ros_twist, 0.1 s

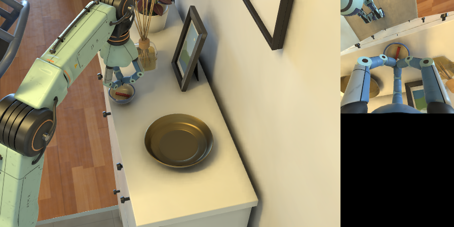R 310 313 58, 0 0 -100, 73 68 0, 3, tips 0 -12 132, 5 4 132, -8 5 131. Camera 204 -622 964, 17 65 -74, 97 -24 1

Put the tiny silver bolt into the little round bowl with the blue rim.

twist: {linear: {x: 0.000, y: 0.001, z: -0.035}, angular: {x: 0.00, y: 0.00, z: 0.00}}
gripper: {position: 0.000}
thumb: {thumb_x: 0.000, thumb_y: 0.000, thumb_z: 0.000}
index: {index_x: 0.000, index_y: 0.000, index_z: 0.000}
middle: {middle_x: 0.000, middle_y: 0.000, middle_z: 0.000}
